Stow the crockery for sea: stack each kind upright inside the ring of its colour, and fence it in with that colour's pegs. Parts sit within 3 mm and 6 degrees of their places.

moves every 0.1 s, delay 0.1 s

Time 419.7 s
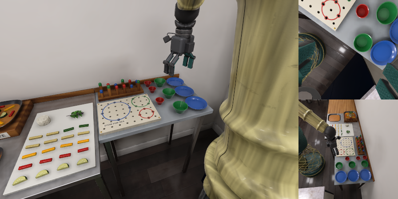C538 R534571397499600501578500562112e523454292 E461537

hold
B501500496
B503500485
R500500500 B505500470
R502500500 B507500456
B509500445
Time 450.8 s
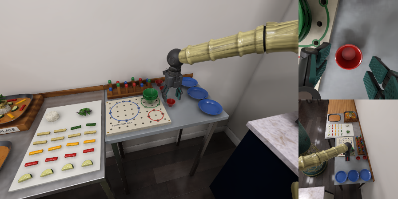C539 R534625410500600500597500523071e617522337 E496539

hold
R500501500
hold
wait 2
R499506500
R499513501
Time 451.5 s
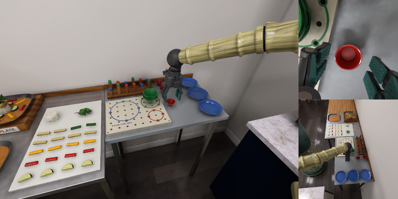C539 R534626410500600500597500523071e617522337 E496539

R499517501
R500515500
R500509499
Re502504501
hold
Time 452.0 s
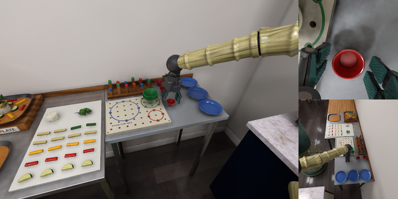C539 R534633410500600500597500523071e616524339 E496539

hold
hold
R499499500500499500477
hold
R500500500500500500500
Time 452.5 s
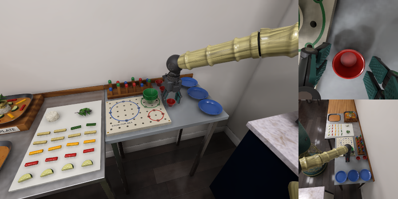C539 R534632410500600500597500524067e616525339 E496539

hold
hold
hold
R500500500500500500495
hold
hold
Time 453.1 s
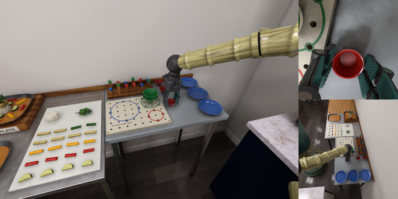C539 R534632410500600500597500524051e616525339 E496539

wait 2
R499493499
R496484496
R488475487
R478472476e495483493
R469480467e491483495
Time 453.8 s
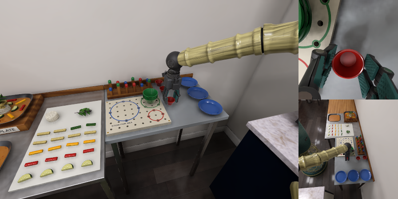C539 R532628409500600500597500524051e616521337 E496539

R465491462e486484498
R464499461e483487501
R467503464e482490503
R477508474e486495504
R487510486e491500505
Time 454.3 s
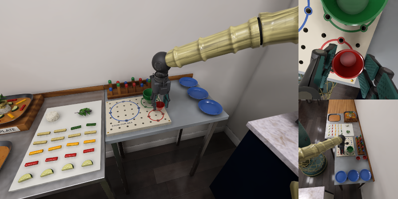C539 R514622389500600501597500524051e608513336 E496539

R495507495e497502503
Re499502501
hold
hold
R501503500
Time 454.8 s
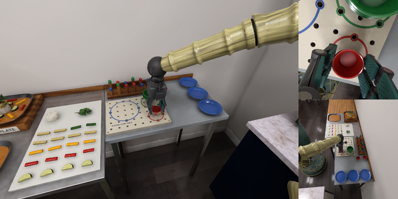C539 R510625385500600500597500524051e606513337 E496539

R501506500
R501507500
R500506500
hold
hold
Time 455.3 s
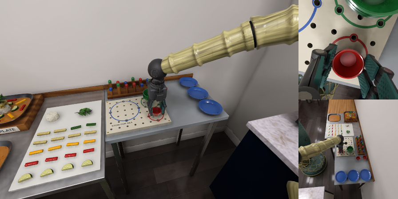C539 R511627385500600500597500524051e606514338 E496539

hold
hold
R500500500500500500515
hold
hold
hold
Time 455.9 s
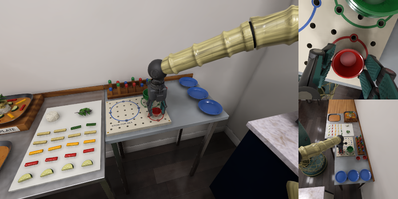C539 R511628385500600500597500524056e606514338 E496539

hold
hold
R499493501
R500484503e503496496
R503473513e505495494
R506467524e505496495
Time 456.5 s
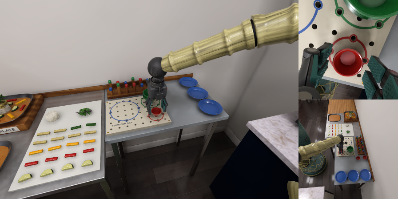C539 R511624386500600500597500524067e606513337 E496539

R509470537e502500499
R511478547500500499504e498506505
R513487552e494511510
R514494554e492513513
R513498554e489515515
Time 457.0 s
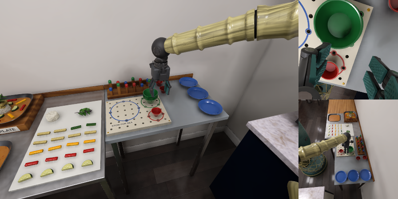C539 R515611404500600500597500524071e606514338 E496539

R512501554e487517516
R512507553501500500500e485520518
R513514551e483522519
R511525543e485525518
R508532533e487526517
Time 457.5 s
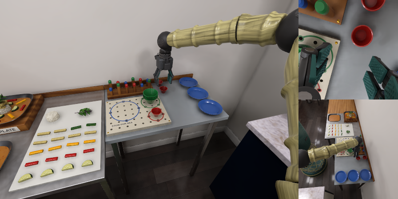C539 R523612432500600499597500524071e599525347 E496539

R504530518e492518511
R501521507e497511506
R499510501
hold
hold
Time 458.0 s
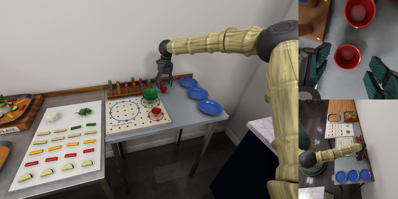C539 R526625445500600500597500524071e595534353 E496539

hold
R500507499
R499514499
R499517500
R499515500
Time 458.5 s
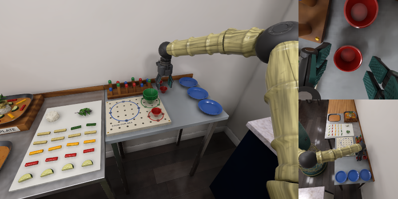C539 R526628444500600500597500524071e595535353 E496539

R500509499
hold
hold
R499499500500500500477
hold
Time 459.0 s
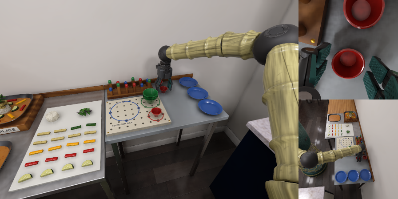C539 R526633444500600500597500524071e595536354 E496539

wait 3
R500500500500500500495
hold
hold
R500494499
R499485498
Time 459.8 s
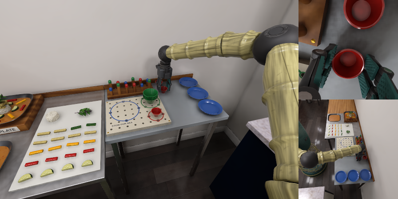C539 R526632444500600500597500524051e595536354 E496539

R498471494e505488493
R497461488e508482490
R495460478e510476486
R491463468e511472483
R489470460e513474481
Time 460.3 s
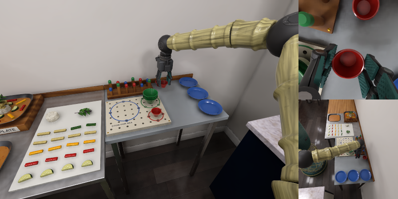C539 R524616437500600501597500524051e598528349 E496539

R489476455e514476481
R488484452e513479482
R487489450e512481483
R487494449e511483484
R487497449e509484485
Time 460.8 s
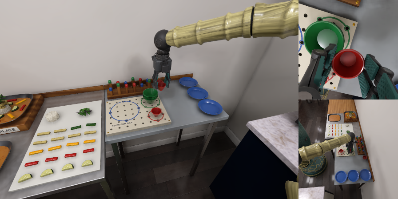C539 R518606412500600501597499524051e605515339 E496539

R487503450e507487487
R488510452e505491490
R490521460e502497497
R492528470e499502503
R495527483e498506505
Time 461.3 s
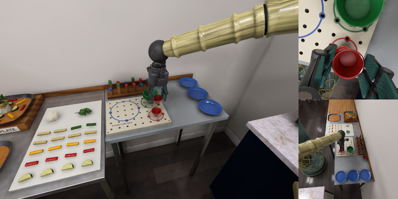C539 R512610390500600501597499524051e608508333 E496539

R498519494
R500509499
hold
hold
hold
R499504499
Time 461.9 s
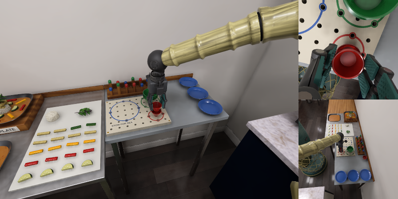C539 R511618385500600500597500524051e607510335 E496539

R499508499
R499512500
R499514500
R500512499
R500507499
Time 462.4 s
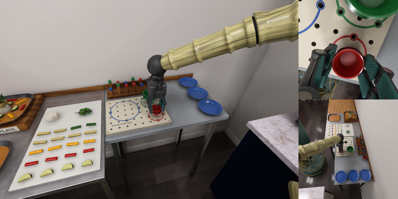C539 R510623385500600500597500524051e606512337 E496539

Re502504502
R499500500
hold
hold
R500500500500500500515
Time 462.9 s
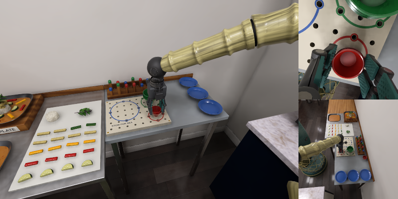C539 R510625385500600500597500524051e606513337 E496539

hold
hold
hold
hold
hold
R500493501
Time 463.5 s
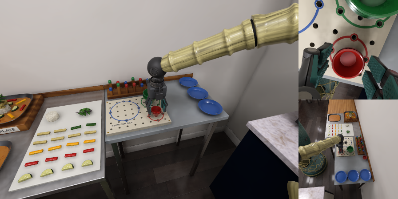C539 R511625385500600500597500524067e606513337 E496539

R500486504
R501477514
R503473527e501498499
R504478540e498505505
R505487548500500500504e493510510
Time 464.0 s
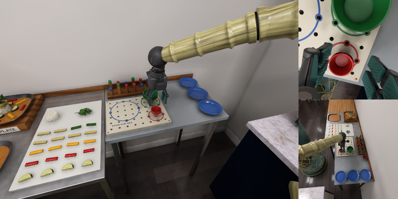C539 R512615394500600500597500524067e606511336 E496539

R505493552e489513513
R505496553e486514515
R505497552e484514516
R506497552e483515516
R505497553e481517517
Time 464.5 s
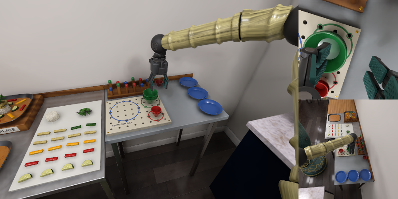C539 R515612421500600499597500524071e600518343 E496539

R505498553e478518517
R505498553e475519518
R506500553e473522519
R506506552e471525519
R505514549e470530519
